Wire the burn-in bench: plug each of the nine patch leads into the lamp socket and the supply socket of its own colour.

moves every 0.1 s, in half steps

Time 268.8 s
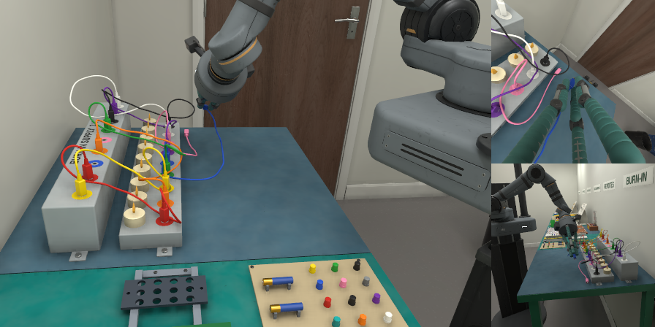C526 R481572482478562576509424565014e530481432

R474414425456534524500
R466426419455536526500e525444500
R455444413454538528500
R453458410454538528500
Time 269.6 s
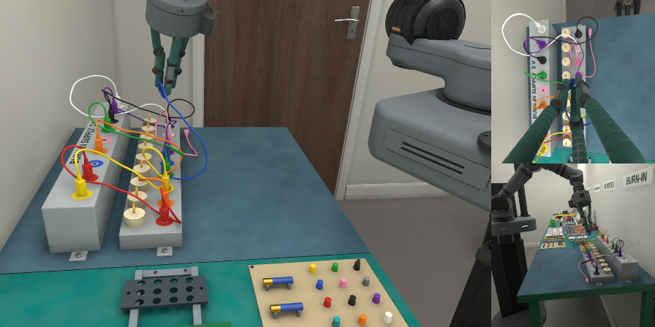C526 R463555446479592534569489571014e533466430

R445504412453538525500
R444508409453540525500
R442514404451538524500
R442522404452536522500
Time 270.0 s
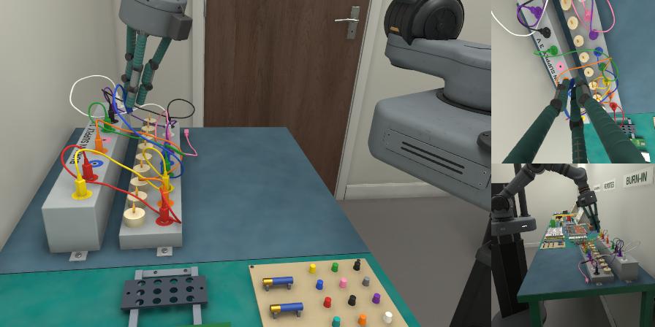C526 R451557426469595509585523547014e529469429

R445534408454532519500e488540498
R450546419459528517500
R465554446471518512500
R480552469485510508500
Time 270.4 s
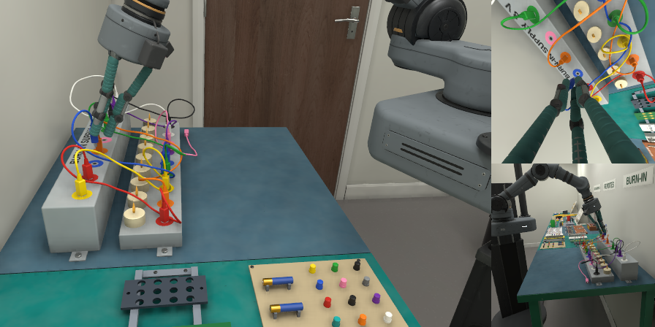C526 R441567411461592493589540524014e525477428

R492534489
hold
hold
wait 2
R500500500
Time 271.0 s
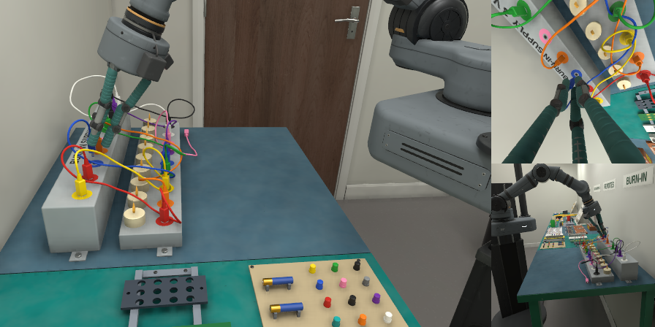C526 R441570410460591492588541522014e524480428

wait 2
R501506498497500501500
R503516499
R504520502497500501500
R500520500
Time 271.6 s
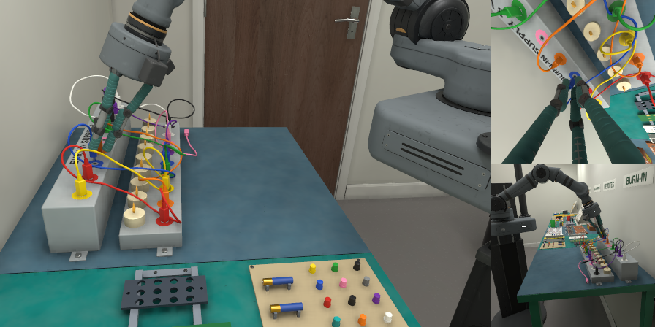C526 R441573410459591490588542521014e524481428

R501522498
R501522498
R500528500
R500534500
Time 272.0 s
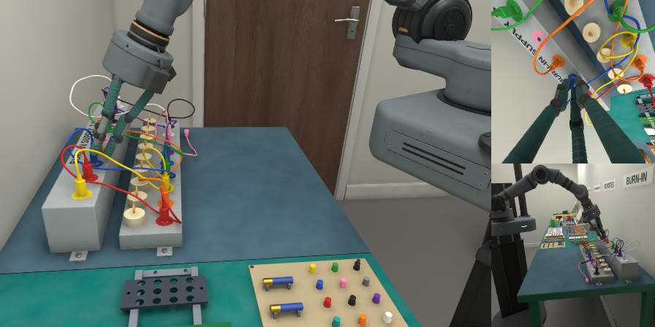C526 R441575410457590490587544522014e524483428

R500534500
hold
hold
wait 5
R502512501
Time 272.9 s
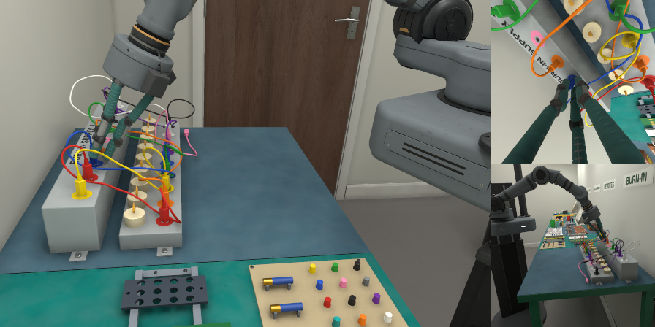C526 R441576410457590490587544521014e524483428

R502500501
R503498499
hold
hold
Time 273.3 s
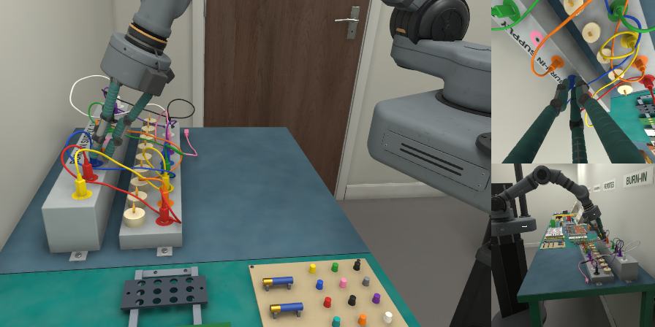C526 R441576410459591490588542522014e524483428

hold
hold
hold
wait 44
R502498501500500500510
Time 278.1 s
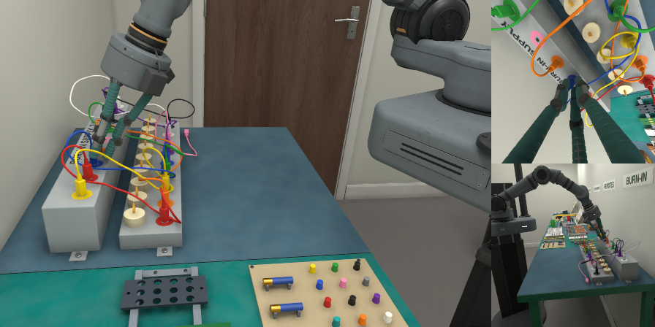C526 R441576410459591490588542522014e524483428

R502498501500500500507
hold
hold
R504492500
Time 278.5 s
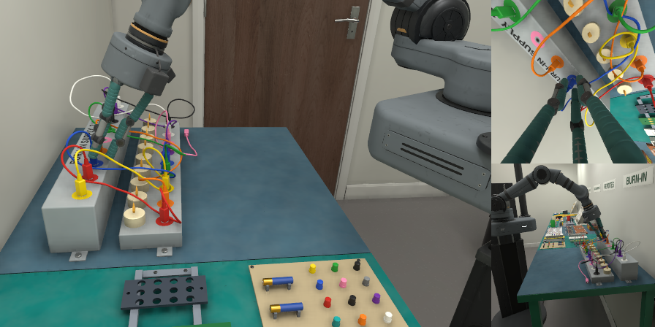C526 R441576410459591490588542522021e524483428

R520458504
R537424511503498499500
R550404522516488499500
R553406537530478500500
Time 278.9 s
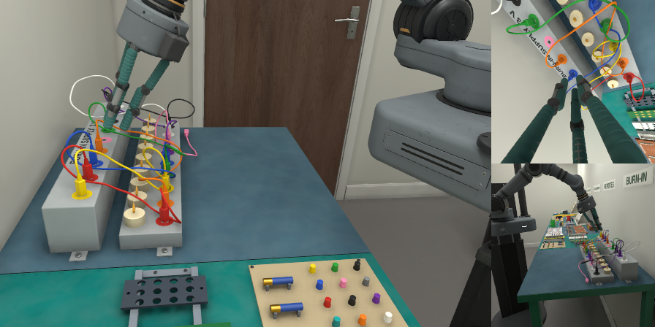C526 R450559414459591495586541530021e532473429

R550434567544470498500
R546468597554464497500
R542490606557462494500
R536498603557462490500
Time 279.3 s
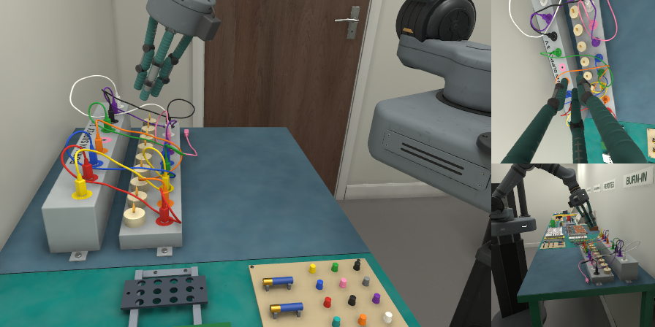C526 R459553433459590518575521563021e542464431

R531502596559462486500
R528508592559462483500
R528510589558464481500e504512500
R528514589557466478500
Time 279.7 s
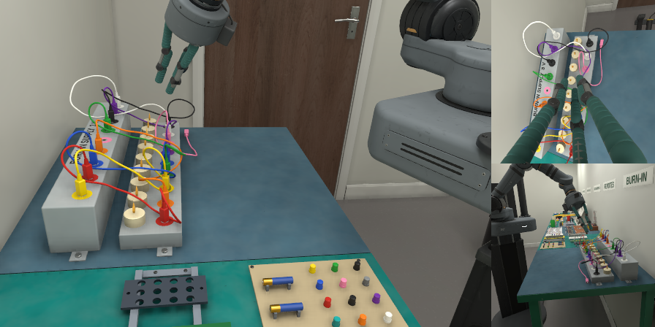C526 R465554450461583540557487581021e544464432

R525524586558466476500
R521534584557468473500
R519546580556470471500
R518556577555472468500
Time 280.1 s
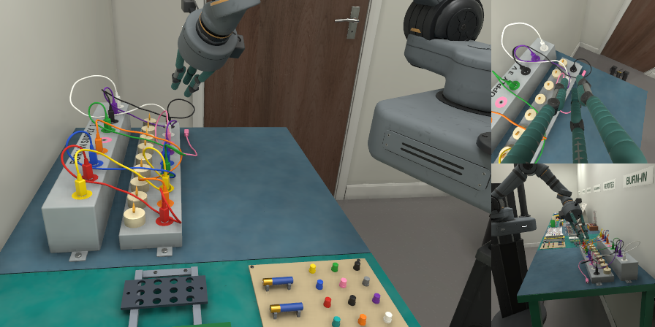C526 R470562470464567565527441576021e540470431

R515572571554474465500
R509588564553476464500
R505600550549480467500
R501600537543484471500
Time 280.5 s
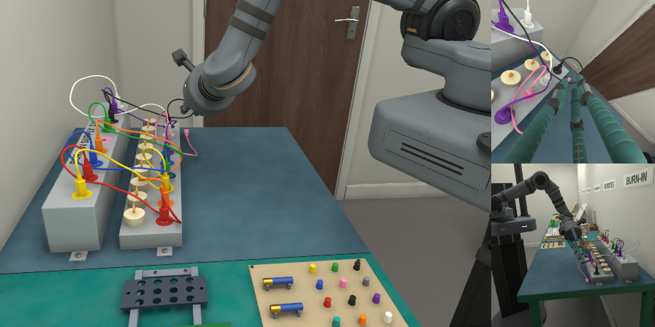C526 R472581482467549581497414551021e526490429

R499588524530490477500
R497568514519494485500
R499538506
R502512501503498499500
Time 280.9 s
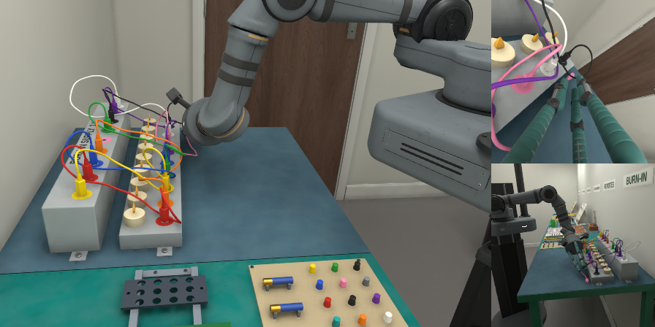C526 R472593485468541585487409539021e517507426

Re512506504
hold
hold
hold
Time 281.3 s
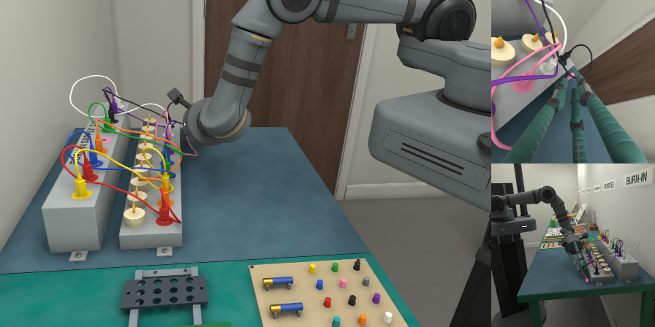C526 R472592485468541585487409539021e519508427

R493504517499498497500
R489510533499496497500
R490518536499496497500
R493524526
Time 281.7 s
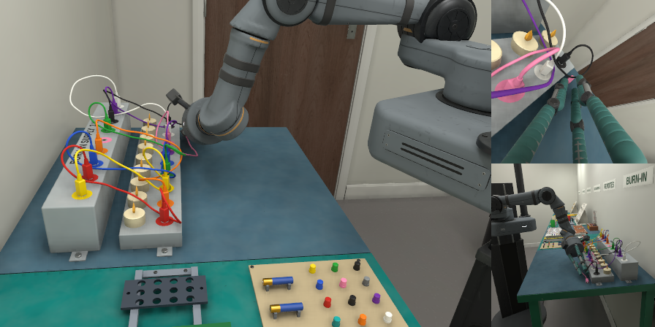C526 R470595491467542584485409539021e518509431

R494524515
R497522505
R499514502
R503504499
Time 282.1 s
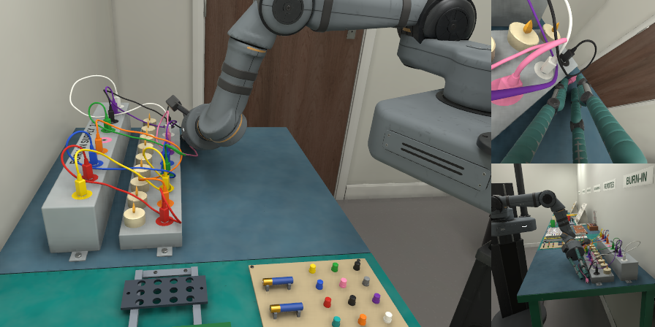C526 R470599492467542584485409539021e518513432

R509502500
R517502502
R523502503
R525500504
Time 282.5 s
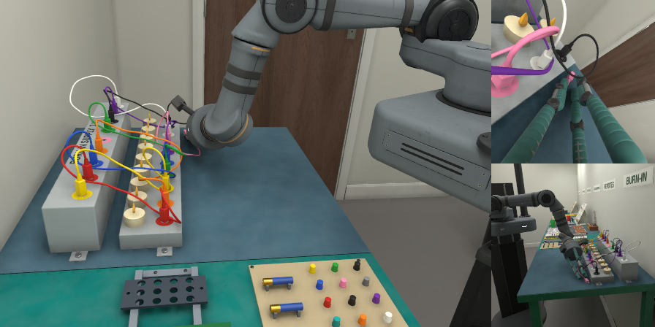C526 R473599492466542584485409539021e519513433

R516488499501500498500
R508472493501496498500
R503470481498488499500
R506478476498480499500
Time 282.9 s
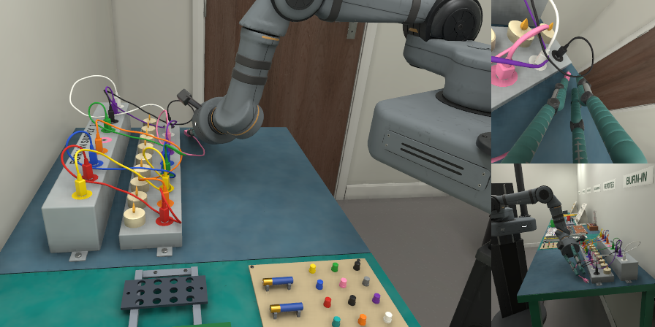C526 R474594490461543582482410539021e522507432

R508488477500478500500
R507496479502482501500
R503498486
hold
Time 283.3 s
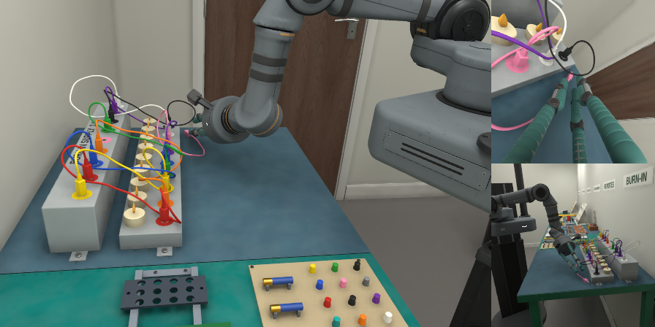C526 R476593486453542577478409536021e526505431

hold
hold
R493502510489502494500
R483502518480506487500
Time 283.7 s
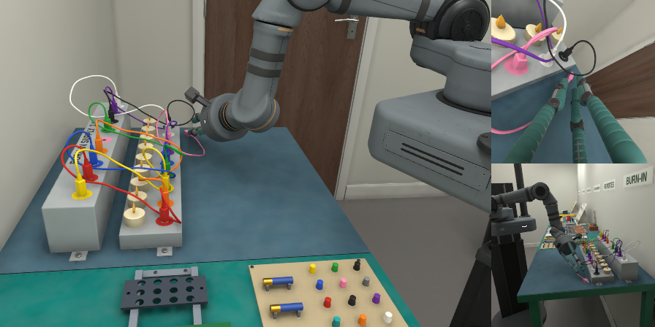C526 R475593488455547576476412541021e526503432

R481500524474508484500
R482502522475506487500
R483506523482504491500
R483512523491502495500
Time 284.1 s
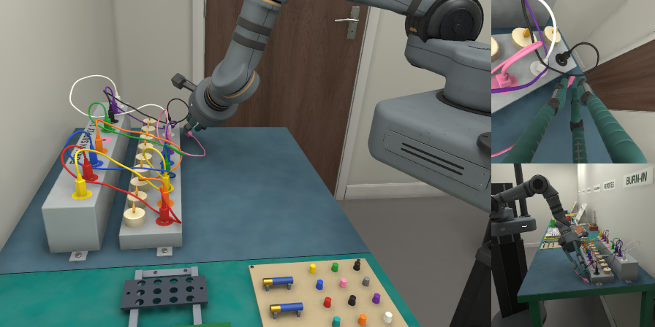C526 R471594493463561570471421554021e524495441

R488518519
R494520511
R498514504
hold
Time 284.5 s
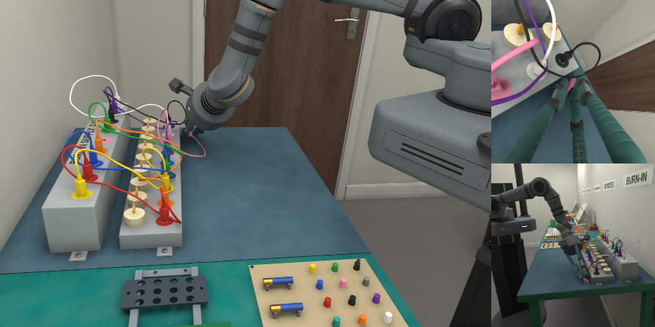C526 R470597495463562569471421554021e523498443

hold
hold
R500500500500500500478
R498502499
hold
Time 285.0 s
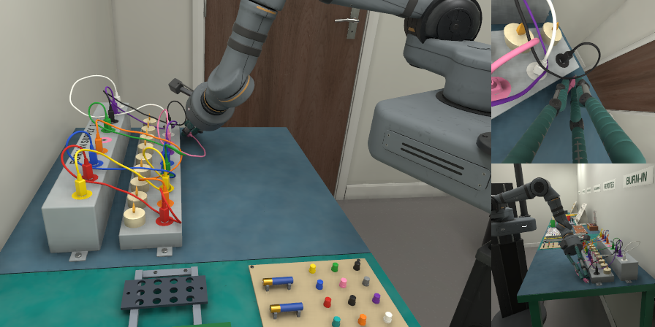C526 R469598494463562569471421554013e522499443

hold
hold
hold
hold
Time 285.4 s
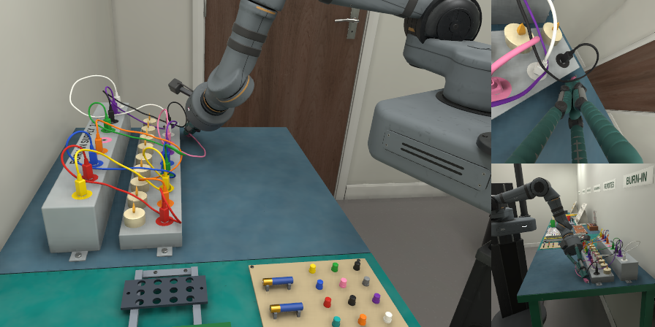C526 R469598494463562569471421554002e522499443

hold
R500500500500500500520
hold
hold
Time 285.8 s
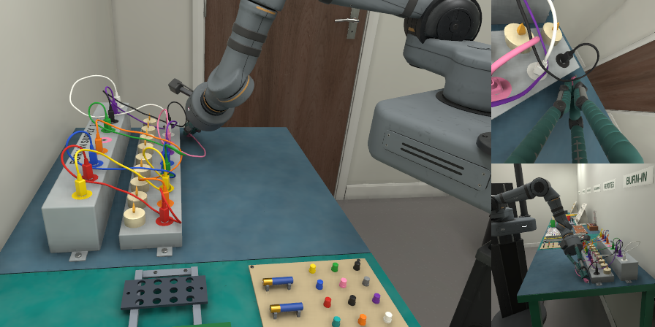C526 R469598494463562569471421554009e522499443

hold
hold
hold
R508492489
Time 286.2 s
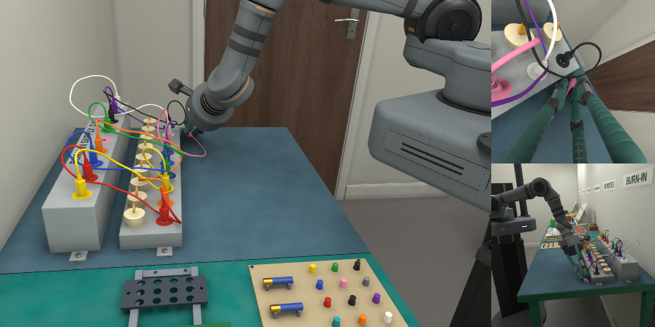C526 R470598494463562569471421554022e522499443

R521476464e520474474
R528468447
R529476450
R519490467
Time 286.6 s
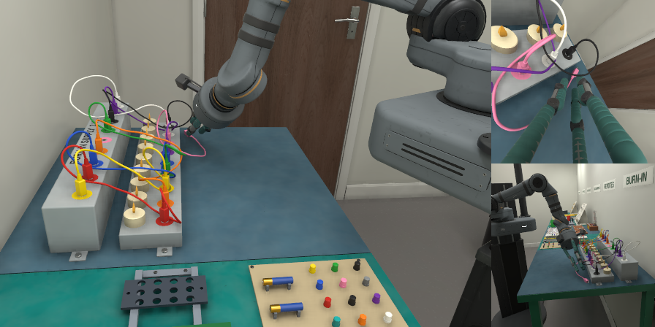C526 R475592484462562569471421554022e526493436

R509498487
R501500498500500500500
hold
hold
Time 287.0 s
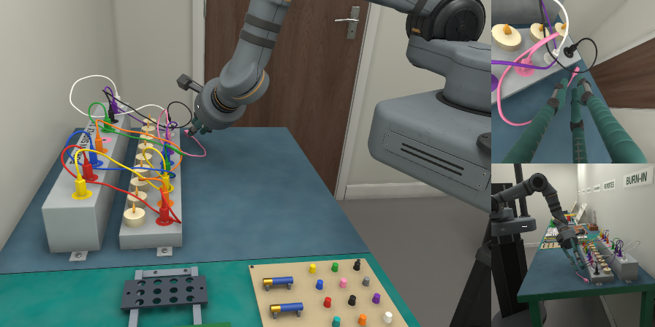C526 R475592484462562569471421554022e527492435

R493502517511496506500
R486506535521492511500
R483508541524490515500
R483508536524488515500
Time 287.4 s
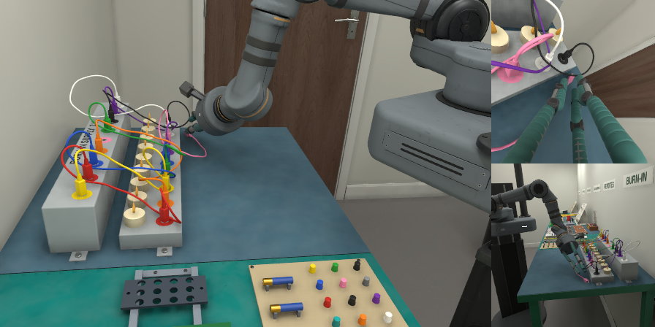C526 R473593490454548575475412541022e526500436

R482512534517492511500
R482518529509496505500
R486520522
R493522512
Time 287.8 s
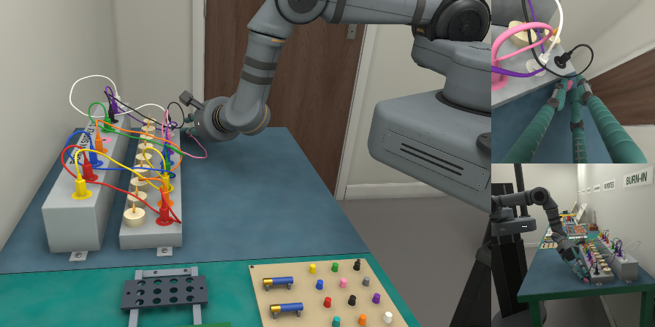C526 R469597496451542576477409535022e525509440

hold
R500504500
hold
hold
R500502500500500500478
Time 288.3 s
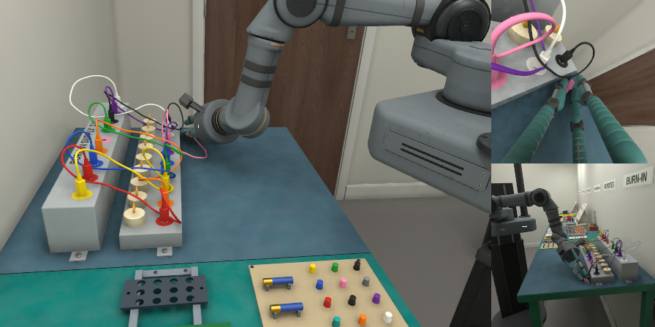C526 R469598496450542576477409535022e525511440

R499504502
hold
hold
hold
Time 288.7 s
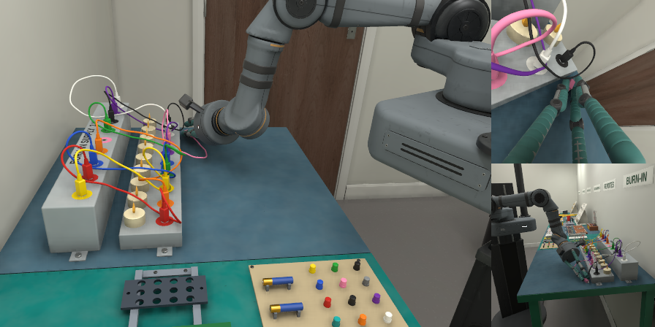C526 R469599496450542576477409535015e525512440

hold
hold
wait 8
R519482469
R538458441496502503500
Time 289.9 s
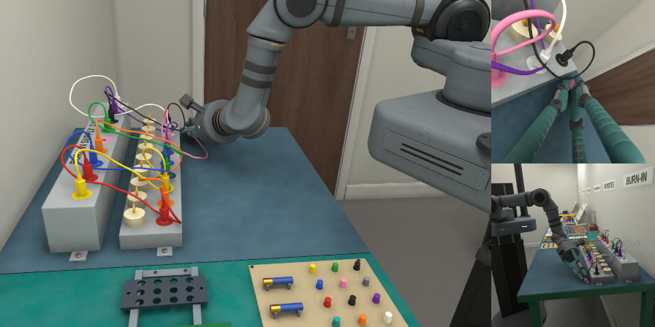C526 R470598494450542576476409535014e525510439

R542426438478514507500
R533402454460526511500e554362488
R519392476450532514500
R508392489446536517500
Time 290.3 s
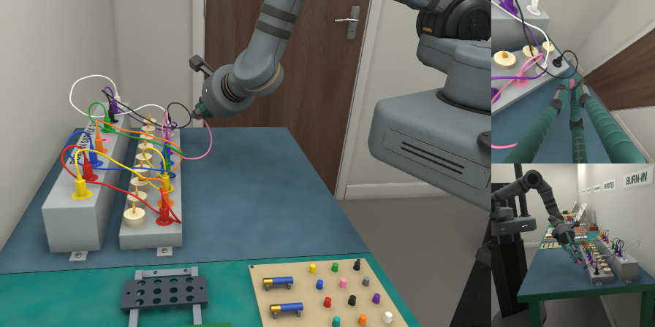C526 R477579484457556571491419558014e535484435

R491402484446538517500
R473414470447540519500
R458432455449542520500
R450448444449544520500
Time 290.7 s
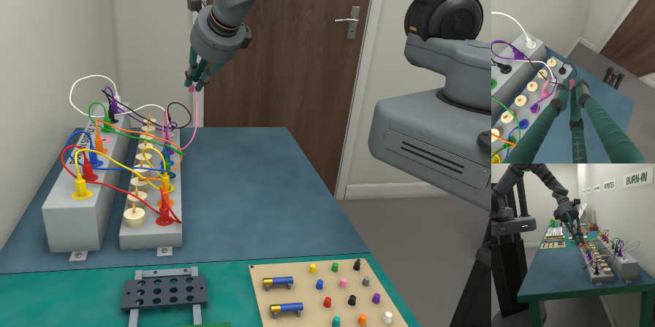C526 R473560479467576556521448583014e542465440

R447466438449544519500
R443478436451544520500
R443488436451546520500
R444494434452546518500
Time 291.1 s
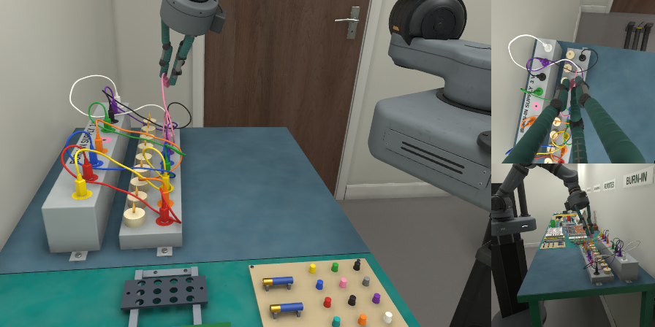C526 R462555465471589536555485582014e536463439

R444500434450546517500
R443506432450546517500
R442510431450546517500
R440518430450544517500e471534507
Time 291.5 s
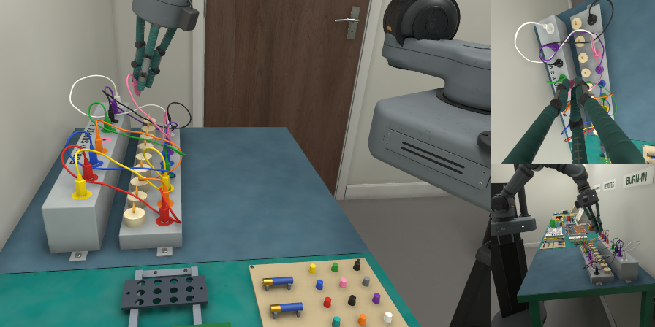C526 R449556451469594513580519557014e528467439

R440534430451542515500
R447550438455538512500
R462558455468526510500
R480558478481514506500
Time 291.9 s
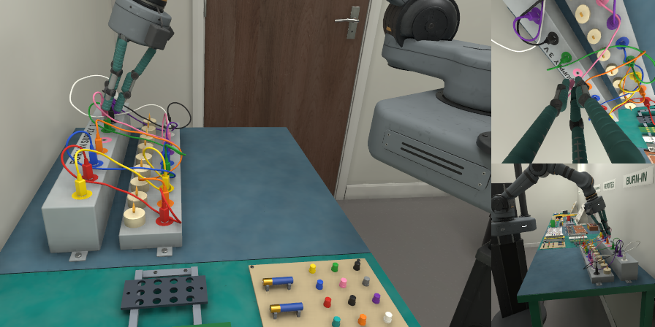C526 R438565438462592494589539526014e521476440

R495536493492506503500
hold
hold
hold
